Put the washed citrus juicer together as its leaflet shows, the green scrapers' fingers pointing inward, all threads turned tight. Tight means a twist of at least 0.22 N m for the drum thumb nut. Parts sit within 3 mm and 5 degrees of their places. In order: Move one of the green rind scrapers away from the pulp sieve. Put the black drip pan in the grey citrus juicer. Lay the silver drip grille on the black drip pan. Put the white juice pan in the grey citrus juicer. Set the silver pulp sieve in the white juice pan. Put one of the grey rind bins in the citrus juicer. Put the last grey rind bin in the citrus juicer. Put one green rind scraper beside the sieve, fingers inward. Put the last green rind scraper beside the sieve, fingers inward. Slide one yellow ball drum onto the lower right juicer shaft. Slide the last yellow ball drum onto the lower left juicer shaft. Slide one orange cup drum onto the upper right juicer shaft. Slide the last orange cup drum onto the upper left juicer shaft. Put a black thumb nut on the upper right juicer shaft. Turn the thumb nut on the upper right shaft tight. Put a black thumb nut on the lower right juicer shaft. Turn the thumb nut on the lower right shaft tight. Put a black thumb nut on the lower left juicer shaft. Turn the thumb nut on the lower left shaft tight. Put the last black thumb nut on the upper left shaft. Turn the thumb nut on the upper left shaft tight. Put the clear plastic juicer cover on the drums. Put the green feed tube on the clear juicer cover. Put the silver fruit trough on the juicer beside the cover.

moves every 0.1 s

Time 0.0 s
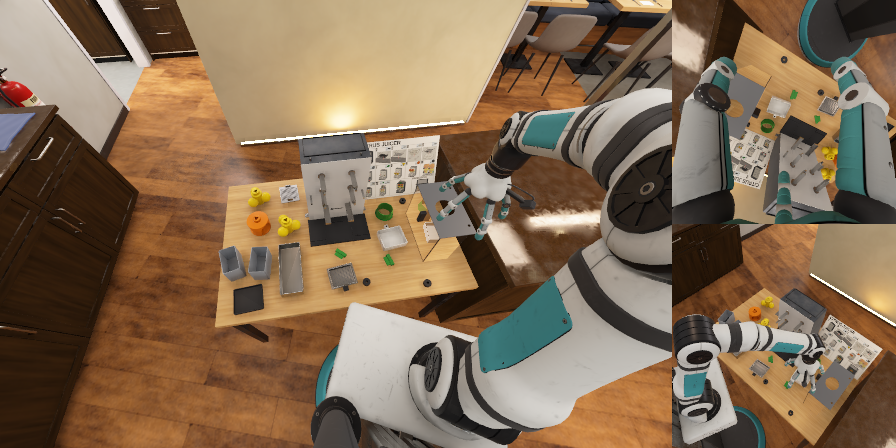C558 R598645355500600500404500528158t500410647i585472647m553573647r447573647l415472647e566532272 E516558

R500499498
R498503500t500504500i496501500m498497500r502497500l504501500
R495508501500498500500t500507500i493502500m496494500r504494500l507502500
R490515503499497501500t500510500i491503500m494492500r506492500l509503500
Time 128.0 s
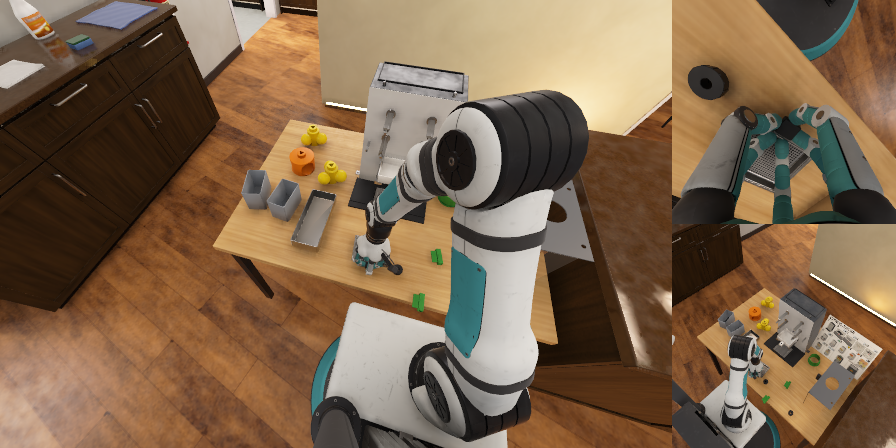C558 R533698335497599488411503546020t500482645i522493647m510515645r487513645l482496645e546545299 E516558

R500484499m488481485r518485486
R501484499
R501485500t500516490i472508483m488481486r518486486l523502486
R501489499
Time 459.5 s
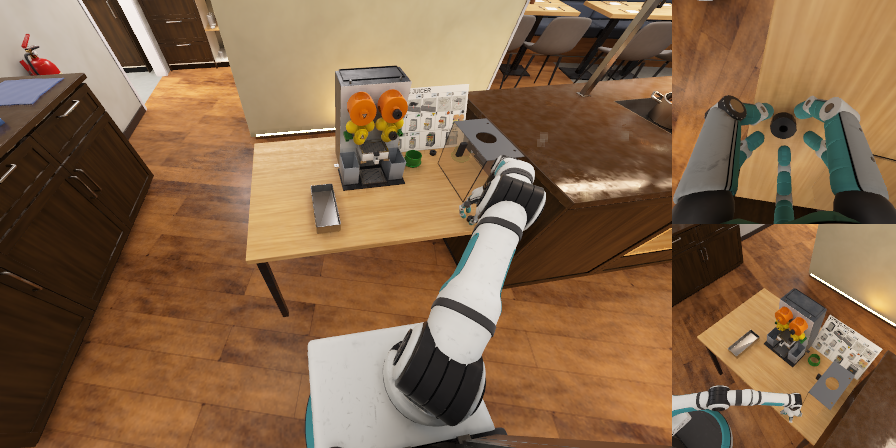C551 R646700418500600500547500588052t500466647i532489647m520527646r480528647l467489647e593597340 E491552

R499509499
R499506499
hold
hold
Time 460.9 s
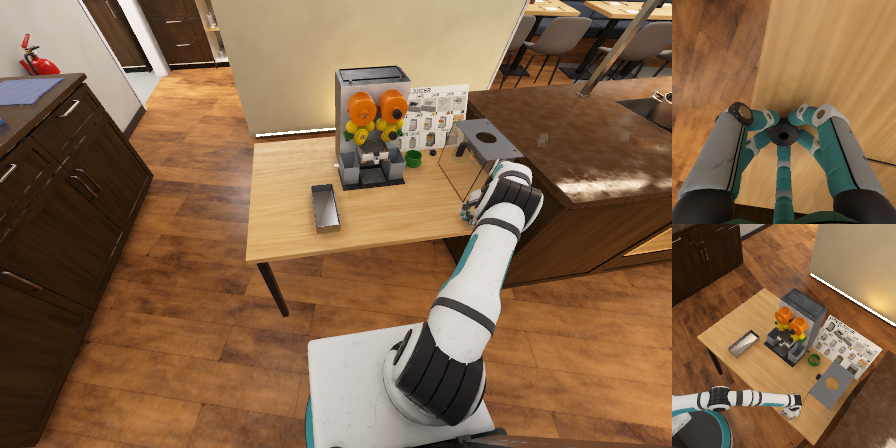C551 R645703418500600500547500589030t500477646i522493646m514519646r486519646l478493646e594599340 E491552

Rt500508496i486505493m492489494r508489493l514505493
Rt500518489i474509483m484478483r516478483l527509483
R499498499t500521486i469511478m481474479r519474478l531510478
R499496499t500520488m482475480r518475480l529510480
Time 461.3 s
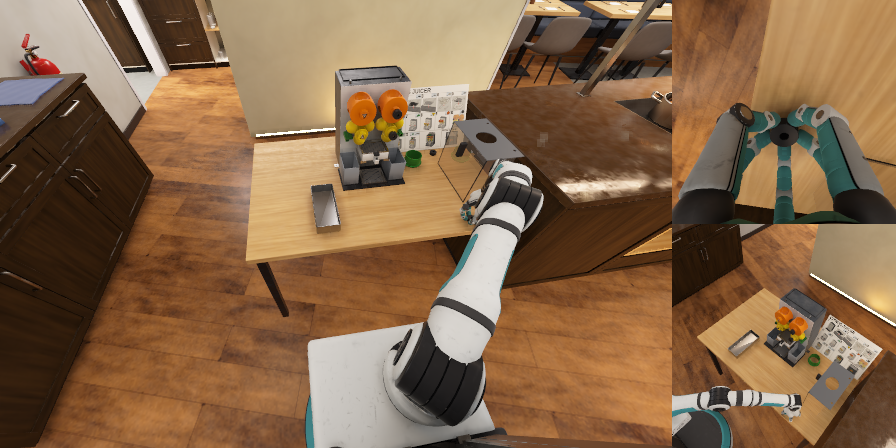C551 R645702418500600500547500589027t500479645i520493645m513518645r488518645l480493645e594598340 E491552

R500493499t500520488m482474480r518474479l530511479
R500490499m482474479r518473478
R499487499
R499484499
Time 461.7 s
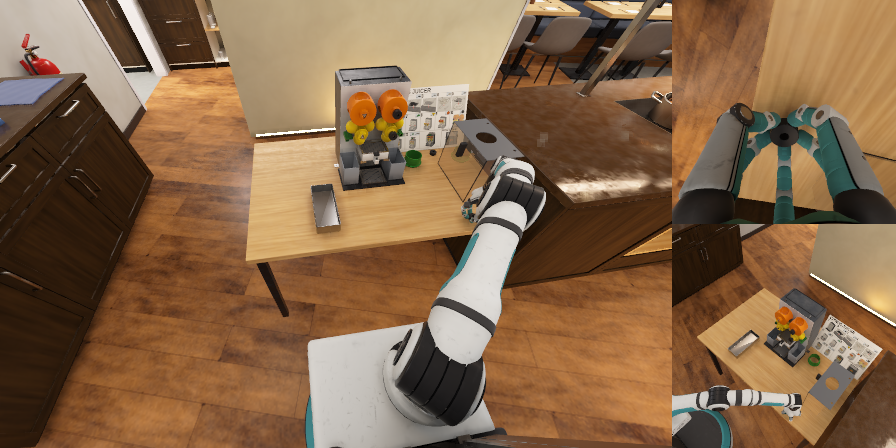C551 R646700418500600500547500589027t500479645i520493645m512518645r488518645l480493645e593596340 E491552

R499483499
R499485499
R499489499
R500493499
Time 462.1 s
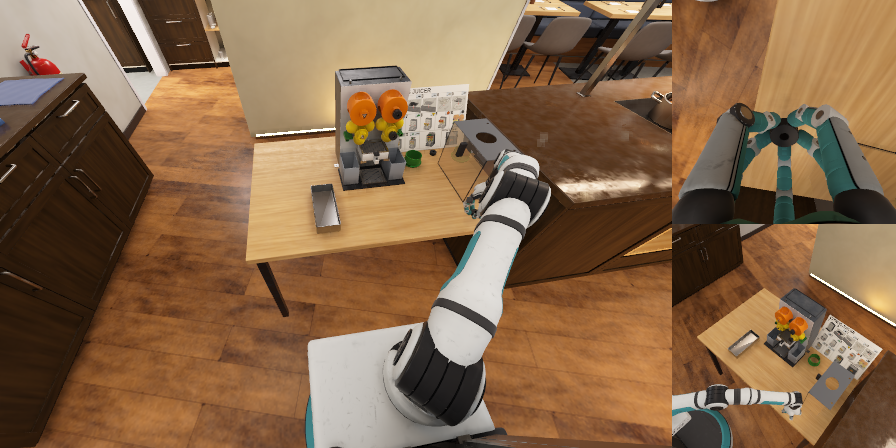C551 R645693418500600500547500589027t500479645i520493645m512518645r488518645l480493645e593593339 E491552

hold
hold
hold
R496497502501497498500
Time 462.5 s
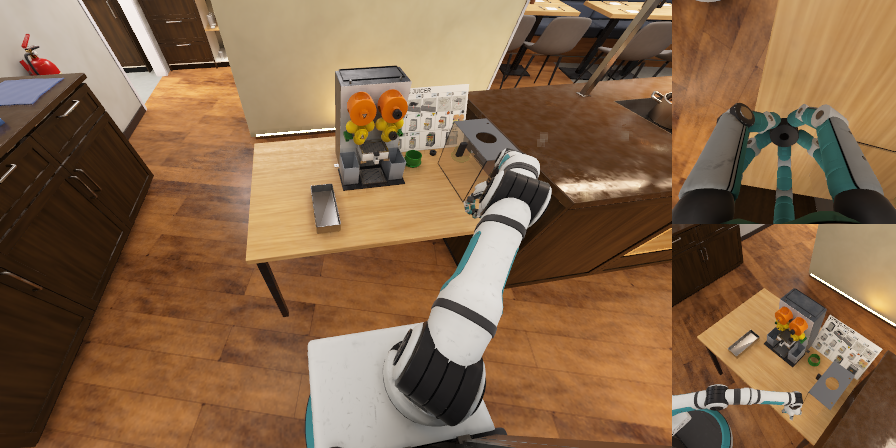C551 R646693418500600500546500589027t500479645i520493645m512518645r488518645l480493645e593593339 E491552

R491495505502492497500
R486493508503486495500
R483492511504482493500i470512479m483474480r517473478l529512479
R480491513505478492500
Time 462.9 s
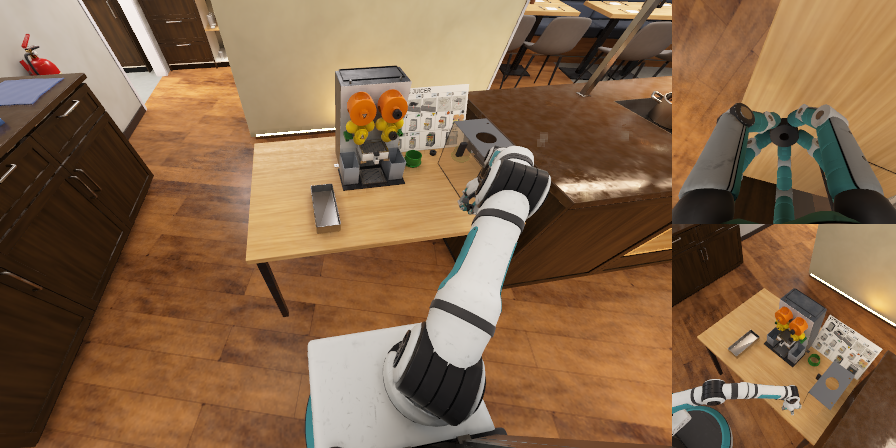C551 R640690423508599506524492597027t500479645i520493645m513518645r488518645l480493645e588586339 E491552

R478490514506476492500
R476489514507475491500
R475489514507474491500
R475489513507474491500
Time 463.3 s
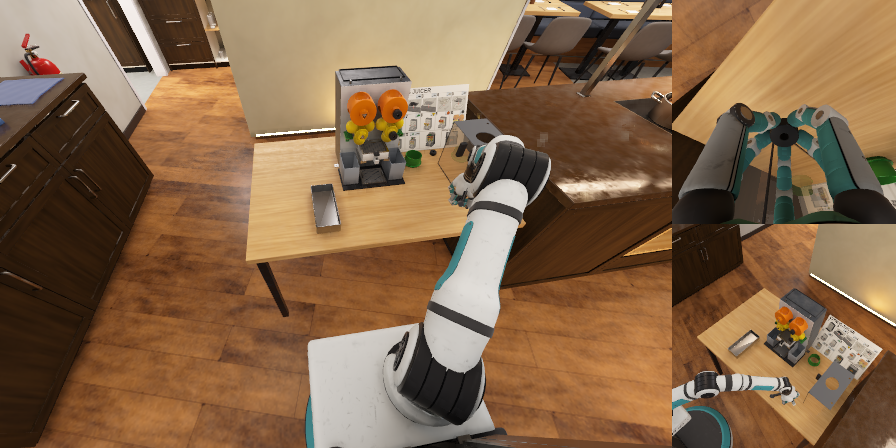C551 R629686430516596521483481597027t500479645i520493645m513518645r488518645l480493645e581576338 E491552

R475489512507475490500
R474488512508475489500
R473488512508476489500
R472488511508476488500
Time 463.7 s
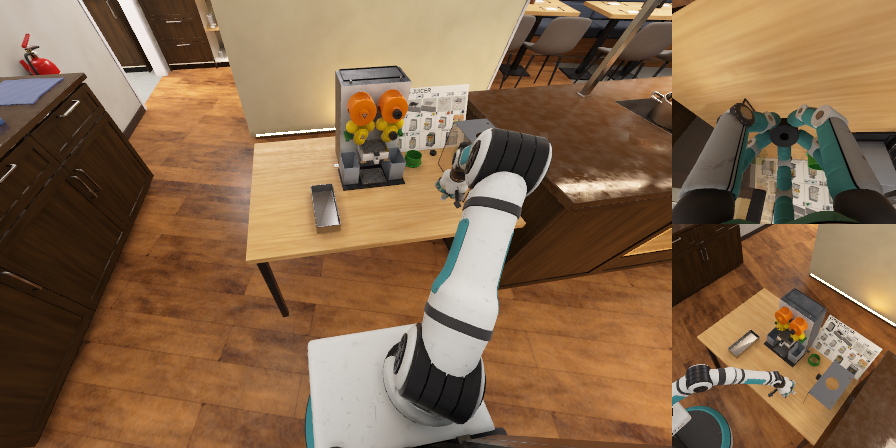C551 R618681437520590539445477580027t500479645i520493645m513518645r488518645l480493645e574567335 E491552

R471488510508476488500i470512478m484473480r517472477l529512479
R470487510508477487500
R472488508508479487500
R478491506506484490500
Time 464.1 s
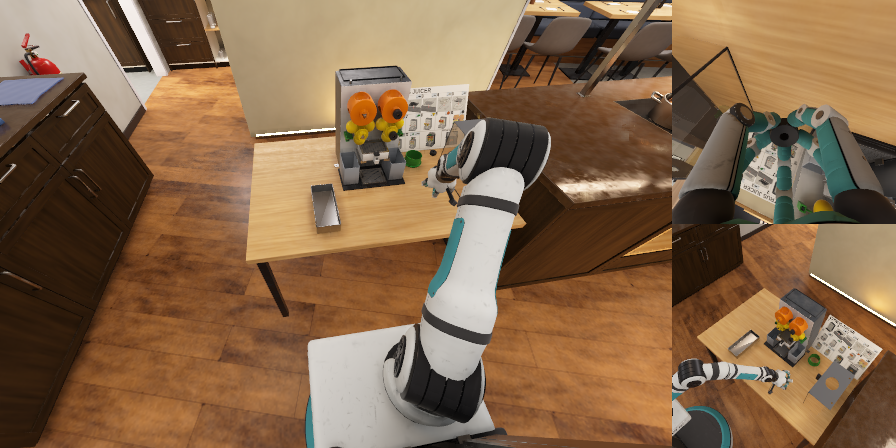C551 R607676441521581555420482557027t500479645i520493645m513518645r488518645l480493645e568561332 E491552

R486493504504489493500
R488495503503491494500
R489495502503492495500
R490495502503494496500
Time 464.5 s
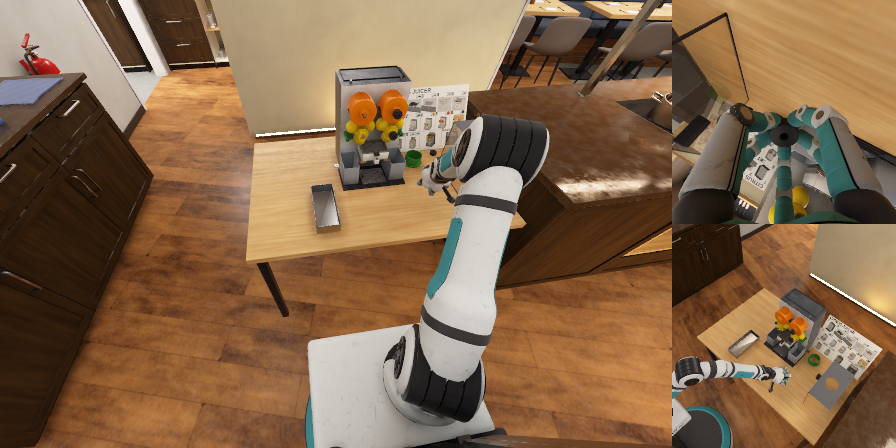C551 R600674443520575563410489542027t500479645i520493645m513518645r488518645l480493645e566559331 E491552

R492496501502495497500
R493497500502495496500
R493496501502495496500
R491496501502495495500
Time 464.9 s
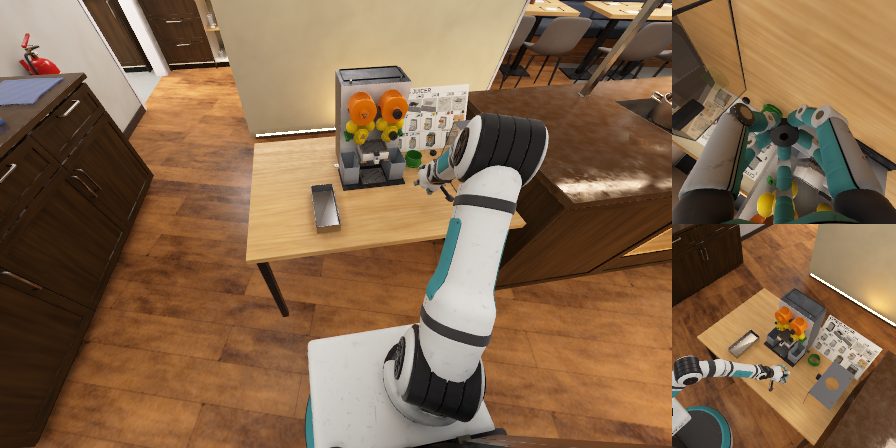C551 R597672444519572566406493534027t500479645i520493645m513518645r488518645l480493645e564558330 E491552

R489495502503494494500
R488494502504493493500
R488494502504492492500
R483492503504490490500
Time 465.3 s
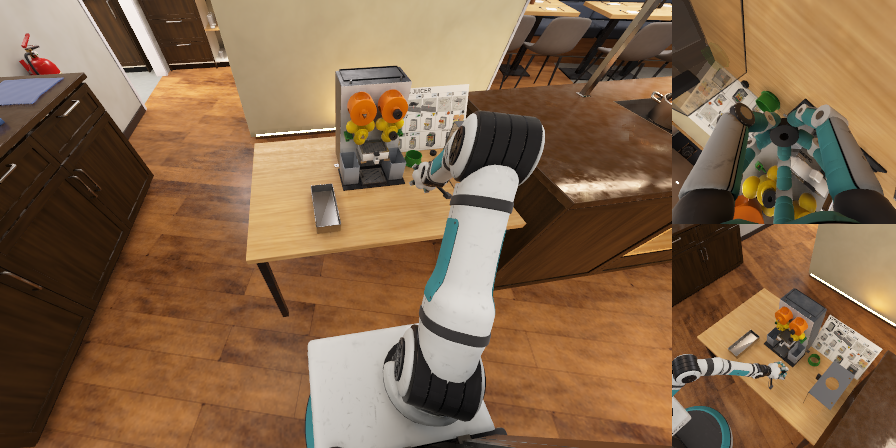C551 R592670446519566572403503523027t500479645i520493645m513518645r488518645l480493645e562557330 E491552

R474489504507485485500i471513478r516471477l529513479
R467487505509482481500
R464486506509482479500
R465485506510483478500
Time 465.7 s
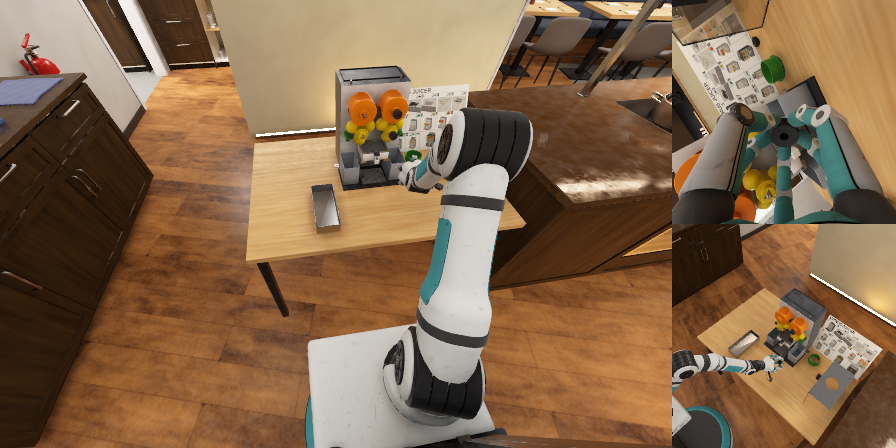C551 R579665449516553583404527502027t500479645i520493645m513518645r487518645l480493645e557555329 E491552

R465485505510483478500
R464486505510483478500
R463486506511484477500
R463486507511486477500
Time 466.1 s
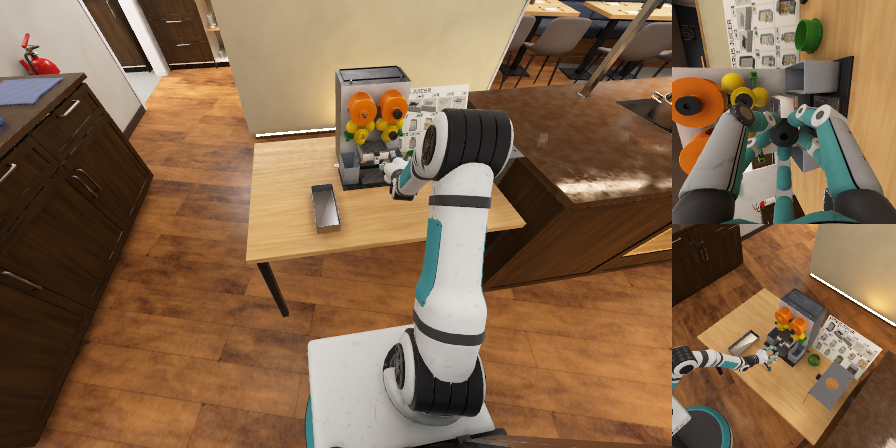C551 R560657452508533594424563485027t500479645i520493645m513518645r487518645l480493645e552556331 E491552

R464487507511486477500
R466488508512486476500
R468488510512487476500
R471489512512488477500
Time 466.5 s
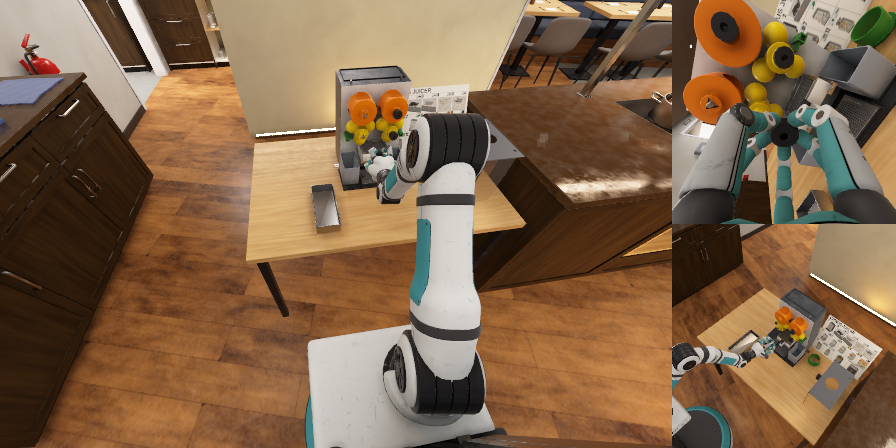C551 R545651457497515599456589486027t500479645i520493645m513518645r487518645l480493645e547559334 E491552

R474491514512489478500
R479493517511490480500
R485495520509492484500
R490496520507494489500
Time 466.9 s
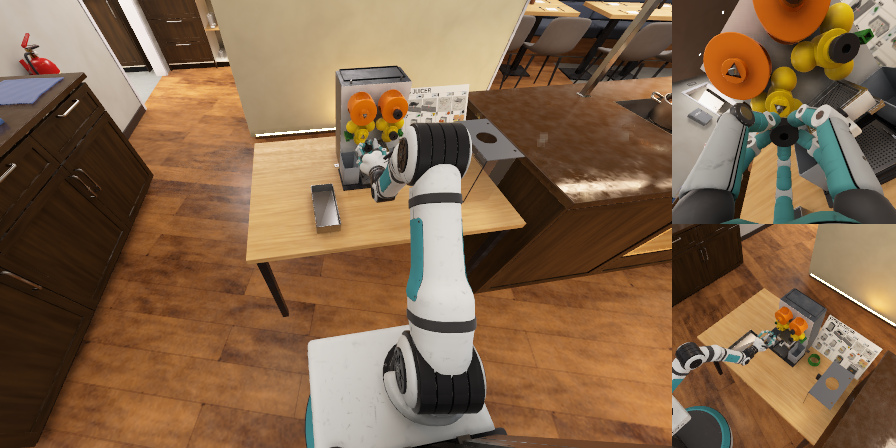C551 R536649465486502599484599496027t500479645i520493645m513518645r487518645l480493645e545566340 E491552

R494497519504497493500
R497498517502499497500
R498499512501499499500
R499500507
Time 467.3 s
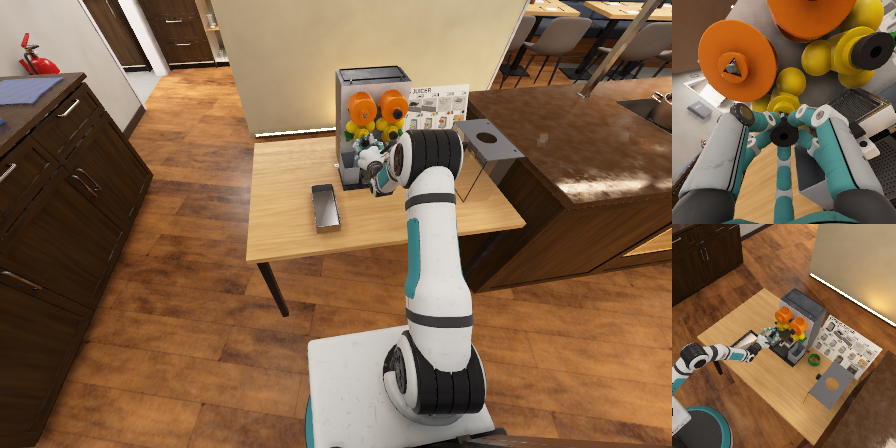C551 R534649472484500599489599498027t500479645i520493645m513518645r487518645l480493645e545571343 E491552

hold
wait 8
R501499499i471514478m484474481r517471476l528514479
R502499499
hold
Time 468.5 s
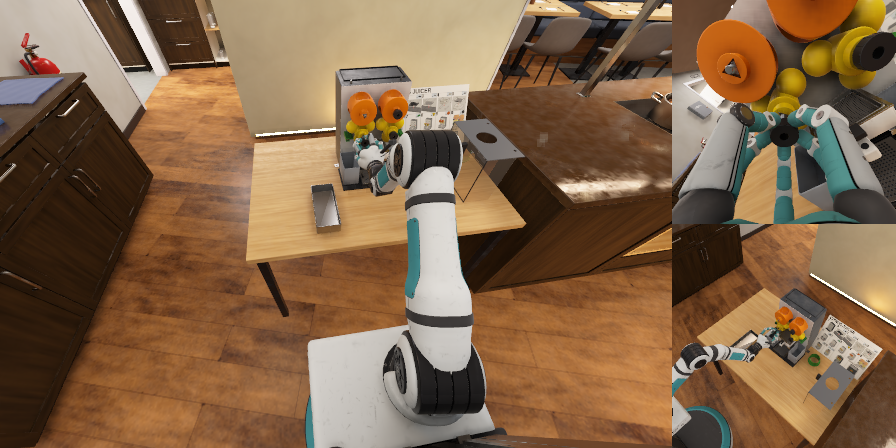C551 R534648472484500599489599498027t500480645i520494645m513518645r487518645l480494645e545572343 E491552

hold
hold
R500498501
R500498503
R500498505
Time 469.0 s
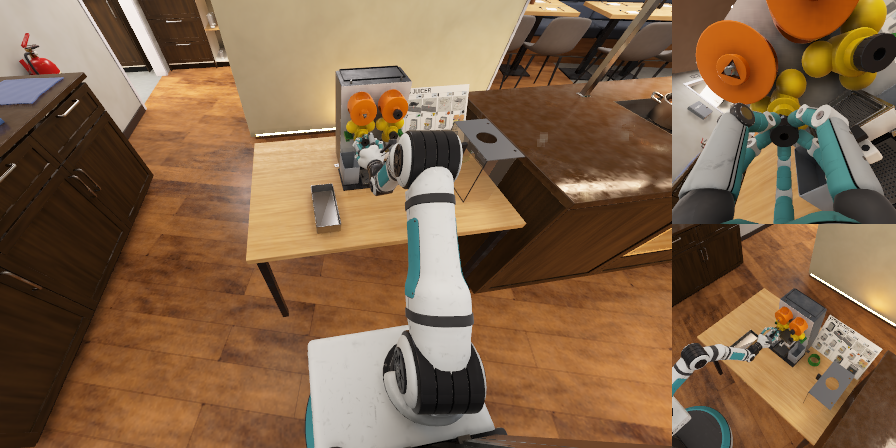C551 R534648473484500599489599498027t500480645i520494645m513518645r487518645l480494645e545572344 E491552

R499498506500501500500
R499499505
R499498504
R500498503
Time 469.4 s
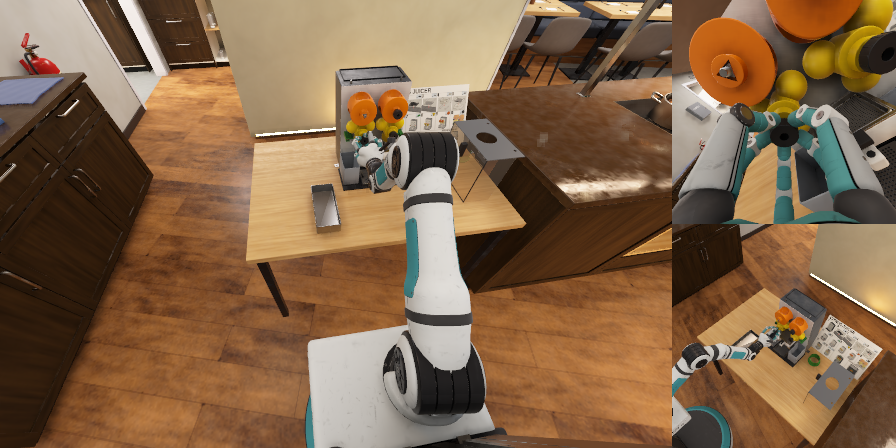C551 R534648476485500599489599498027t500480645i520494645m513518645r487518645l480494645e545573345 E491552

R500499502
R501499500
hold
hold
R501499500497500521500
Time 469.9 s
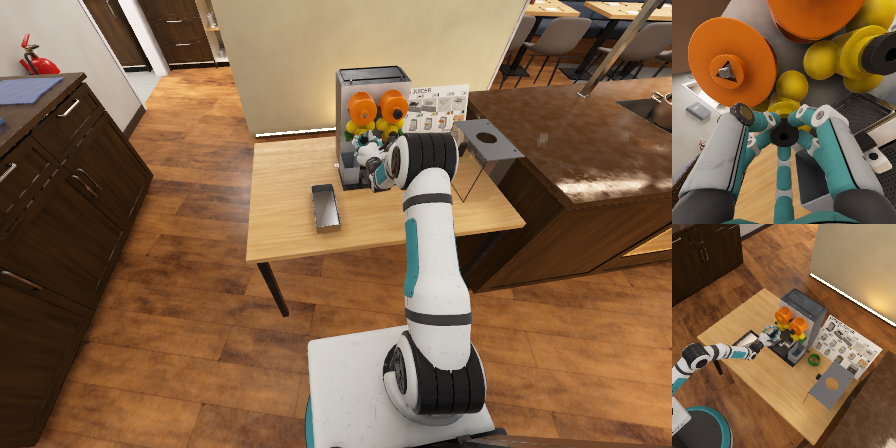C551 R534648477485500599489599498027t500479645i520494645m513518645r487518645l480494645e545574345 E491552

R501499500494500543500
R501499500493500550500
R501499500492500550500
R501499500492500550500
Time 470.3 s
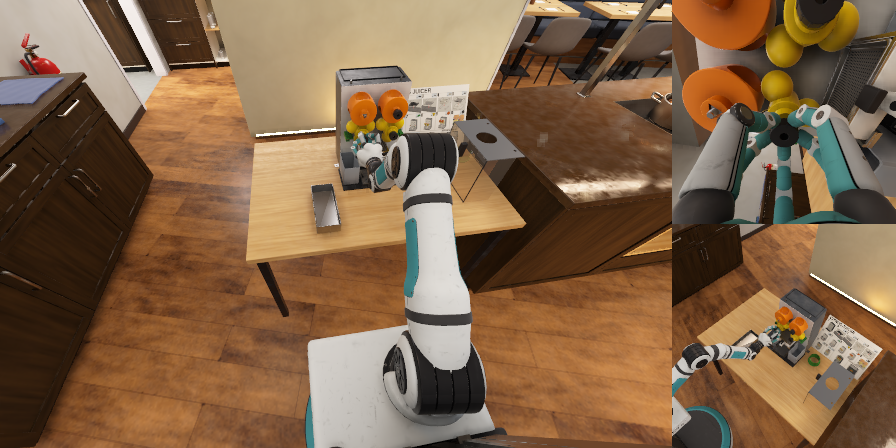C551 R534648477485500599427568489027t500480645i520494645m513518645r487518645l480494645e545574345 E491552

R501499500492500550500
R500499500493500551500
R500498500493500551500
R500498500492500550500
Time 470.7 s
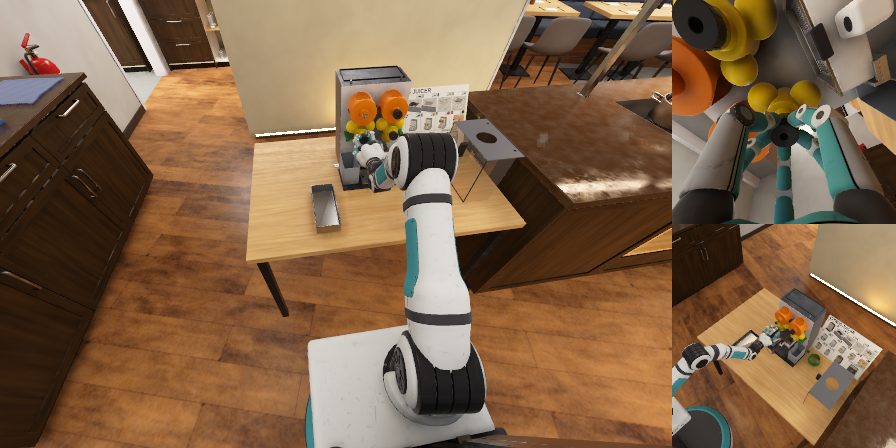C551 R534648477485500599401495485027t500479645i520493645m513518645r487518645l480494645e545574345 E491552

R501498500492500550500
R501498500493500550500
R501498500493500550500
R500498500492500550500
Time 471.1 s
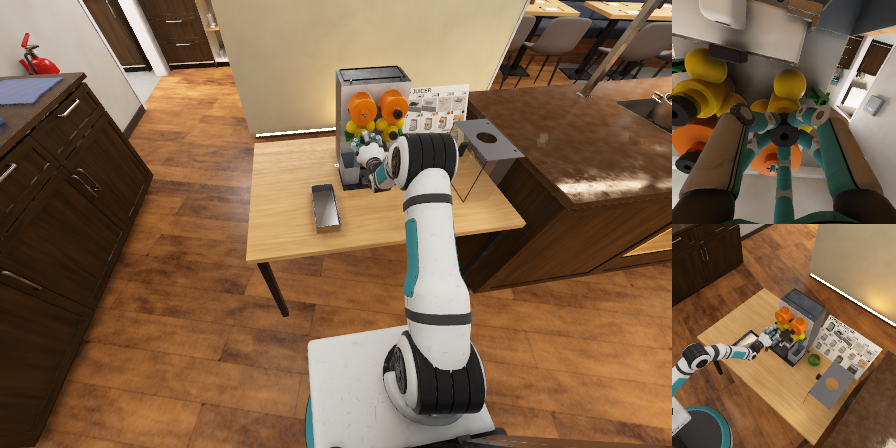C551 R534648477485500599433427489027t500479645i520493645m513518645r488518645l480494645e545574345 E491552

R500498500492500550500
R501498500492500550500
R501498500493500550500
R501498500493500550500
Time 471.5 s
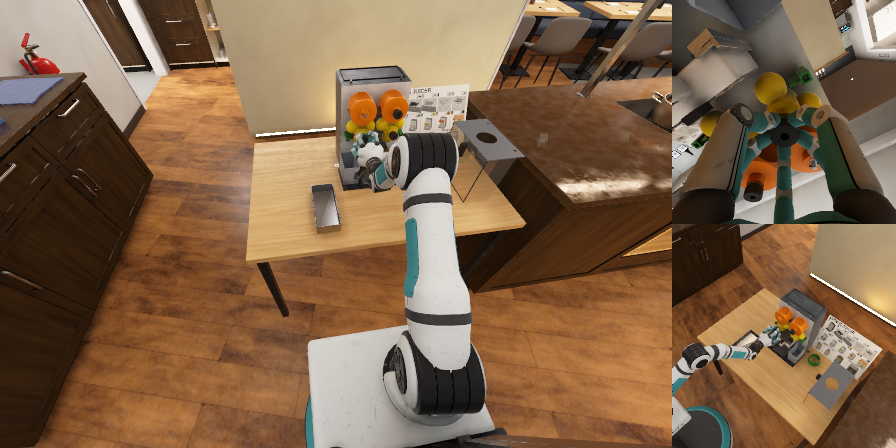C551 R534648477485500599503400500027t500479645i520493645m513518645r488518645l480494645e545574345 E491552

R501497500492500551500
R501497500492500551500
R501498500492500550500
R501498500492500550500
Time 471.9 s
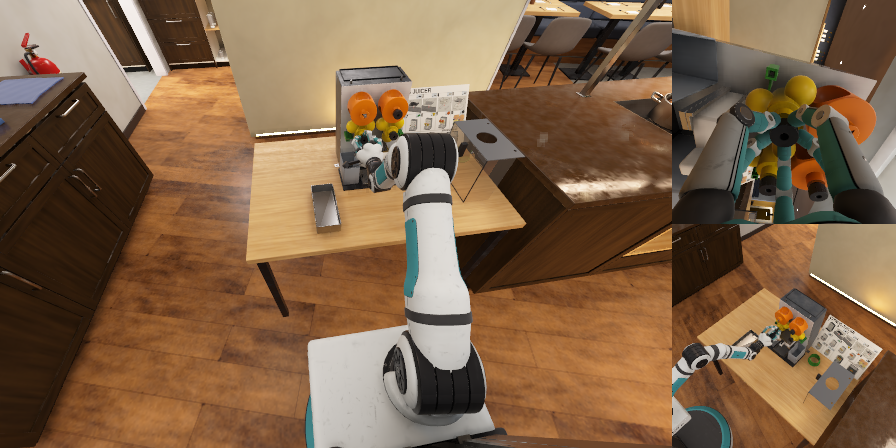C551 R533648477485500599572432511027t500479645i520493645m513518645r487518645l480494645e545574345 E491552

R501498500493500550500t500519489m485474481r516470475
R501498500493500550500
R502498500492500550500
R502498500492500550500
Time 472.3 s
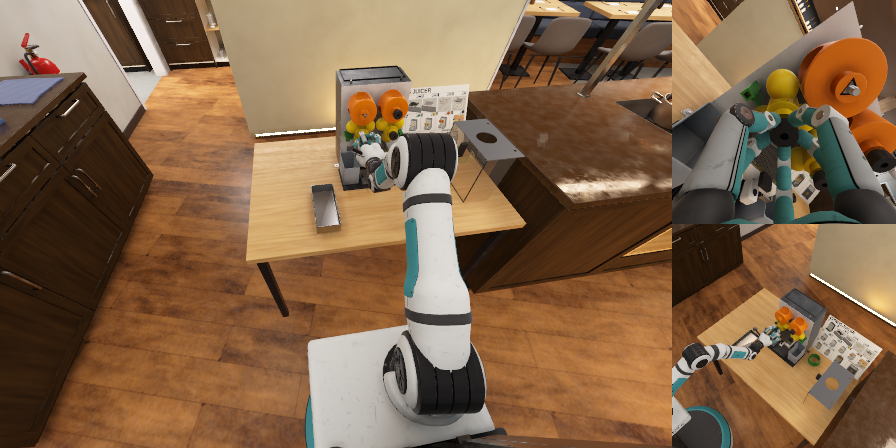C551 R533648477485500599599503515027t500479645i520493645m513518645r487517645l480494645e545574345 E491552

R502498500492500550500
R501498500492500550500
R501498500492500550500
R501499500493500551500
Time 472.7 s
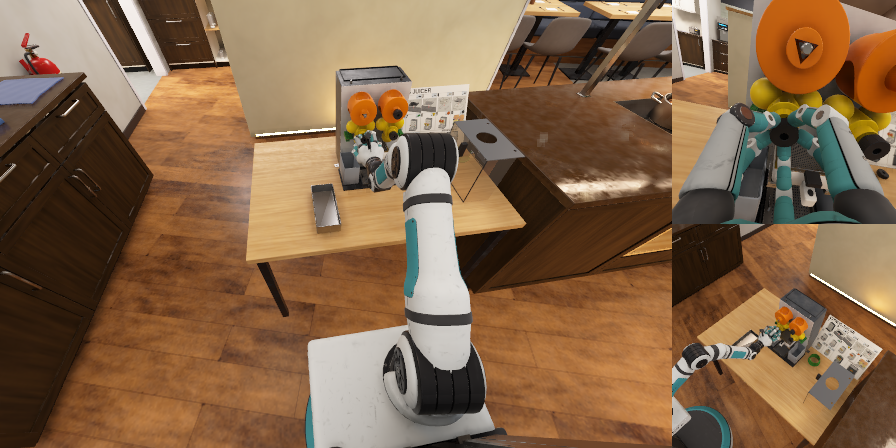C551 R533648477484500599568572511027t500479645i520493645m513518645r487518645l480494645e545574345 E491552

R501499500493501547500
R501499500495500529500
hold
hold
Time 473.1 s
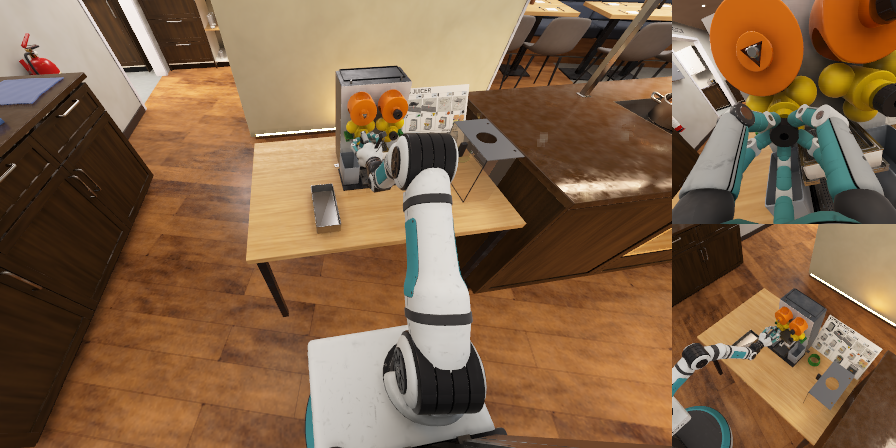C551 R533648477484500599529596504027t500479645i520493645m513518645r487518645l480494645e545574345 E491552

hold
Rt500510495i484508491m492486492r509483490l516508491
Rt500501500i499500500m500499500r500499500l501500500
Rt500499500i501500500m500501500r499500500l499500500
hold
R501499501t500499499i500500499m500500499r500500499l500500499
Ri501500499m501500499l500500499
Rt500496500i504499500m503503500r498503500l497499500
Rr498503500
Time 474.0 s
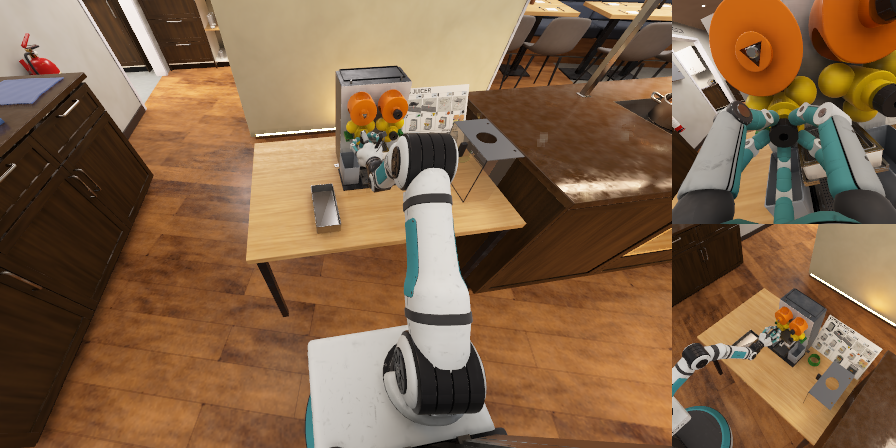C551 R533648477484500599529596504033t500476645i523492645m514520645r486520645l477492645e545574345 E491552

Rr498503500l497500500
Ri502500500l497500500
Rt500498501i502500501m501501501r499501501l498499501
R501499499t500498501m501501501r499501501l498499501
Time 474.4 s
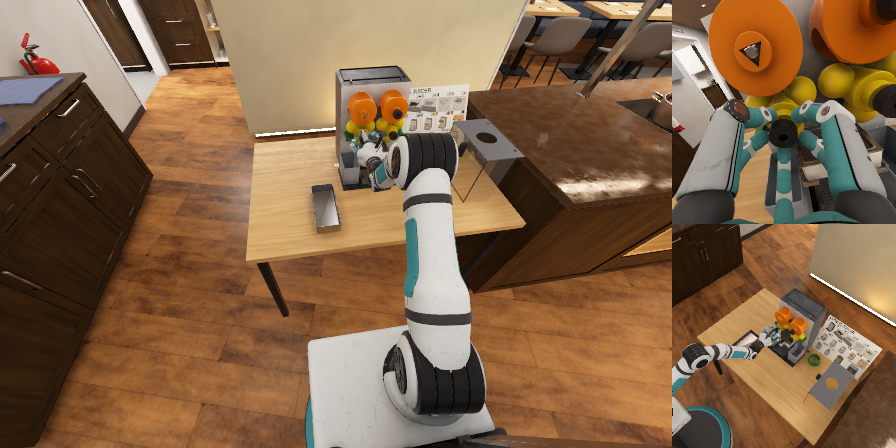C551 R534648477484500599530595504039t500473645i526491645m516522646r484523645l473492646e545574345 E491552

R502499499502500489500t500498501i502499501m501502501r499501501
R501499499505500468500
R500499499507500454500t500499500
R500499499508500450500
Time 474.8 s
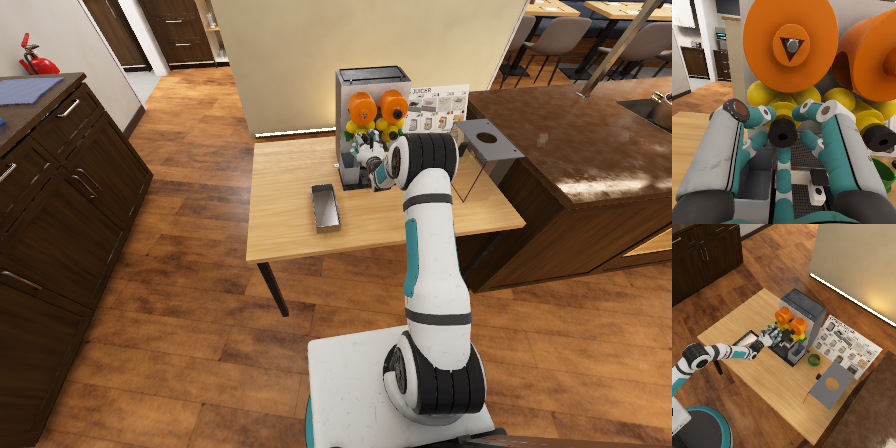C551 R534648477485500599573568511042t500471646i528491646m517524647r483523646l472491646e545574345 E491552

R501499499508500450500t500499500l499500500
R501499499508500450500
R501499499508500450500
R501499499508500450500
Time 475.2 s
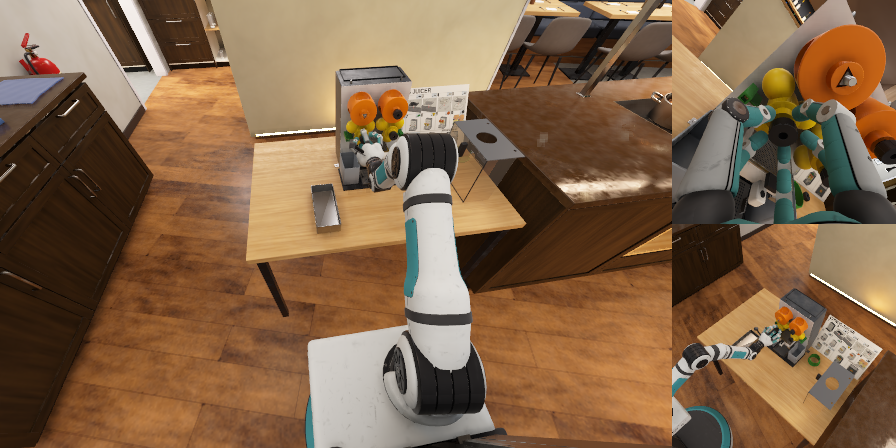C551 R534648477485500599599496515043t500470646i528491646m517524647r483523646l472491646e545574345 E491552

R501499499508500450500
R501499499508500450500
R500499499508500450500
R500498499508500450500
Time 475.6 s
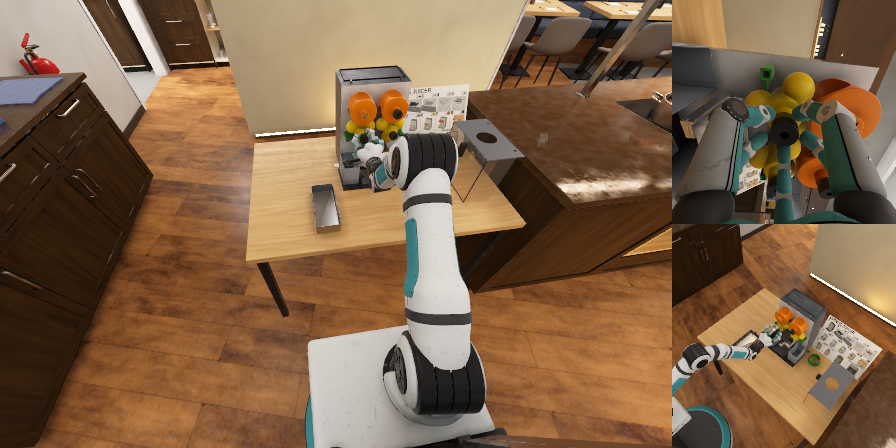C551 R534648477485500599574433511043t500470646i528491646m517524647r483523646l472491646e545574345 E491552

R500498499508500450500
R501499499508500450500
R501499499507500450500
R501499499507501450500
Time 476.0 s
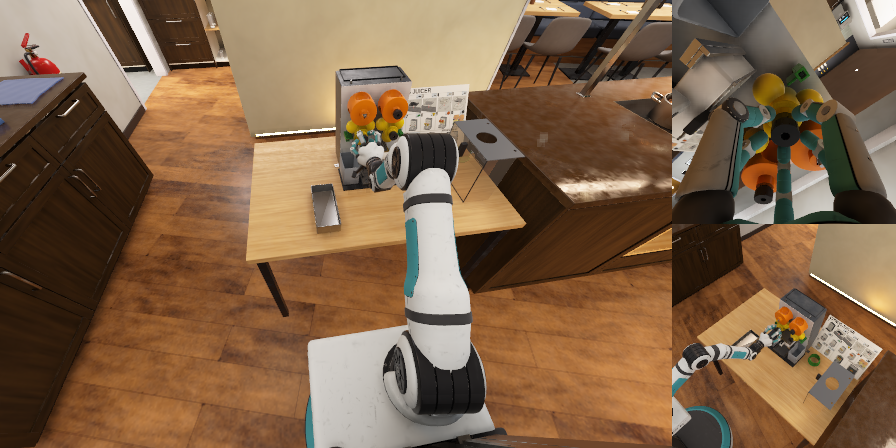C551 R534648477485500599496400499043t500470646i528491646m517524647r483524646l472491646e545574345 E491552

R500499499508500450500
R500499499508500450500
R501498499508500450500
R501499499508500450500
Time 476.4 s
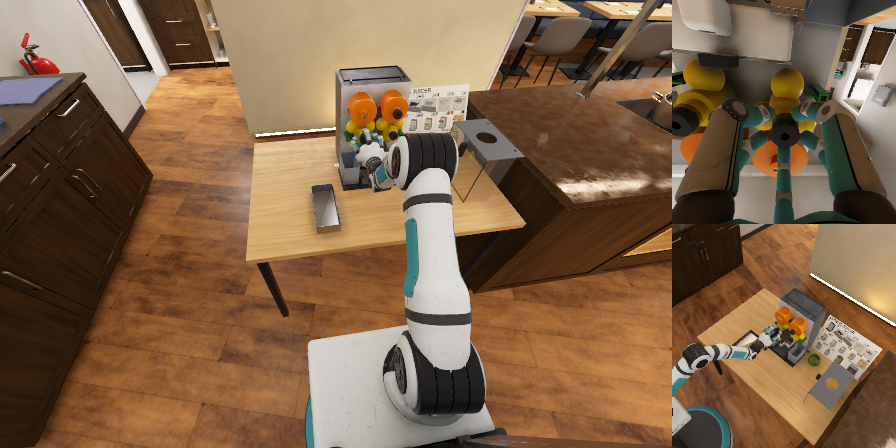C551 R534648477485500599427432489043t500470646i528491646m517524647r483524646l472491646e545574345 E491552

R501499499508500450500
R500499499508500450500
R500499499508500450500
R501499499508500450500
